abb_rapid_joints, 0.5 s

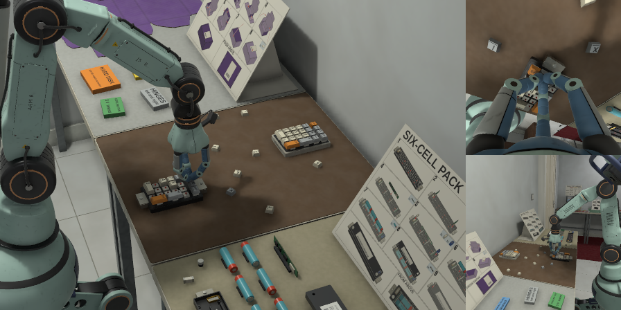R joints 8 -7 125 2 48 79, 331 -49 45, 0 -1 -100, 2 -100 1, 0, tips 0 -8 147, 7 4 146, -7 3 147. Torso joints 86. Base. Camera -119 -1418 1199, 30 74 -61, 93 -37 1
MoveAbsJ [8.5,-6.5,125.2,1.9,48.4,79.1], vmax, fine, tool0;
g_MoveTo 0.0;
Set_thumb [0.0,-7.6,147.2];
Set_index [7.0,3.6,146.4];
Set_middle [-6.6,3.3,146.6];
Set_torso [86.0];
Set_base [0.0,0.0,0.0];

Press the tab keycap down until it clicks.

MoveAbsJ [8.9,-6.9,123.9,1.9,50.2,77.4], vmax, fine, tool0;
Set_thumb [0.0,-4.7,145.1];
Set_index [3.8,1.8,144.7];
Set_middle [-2.3,1.6,144.8];
Set_base [-0.1,0.0,0.0];
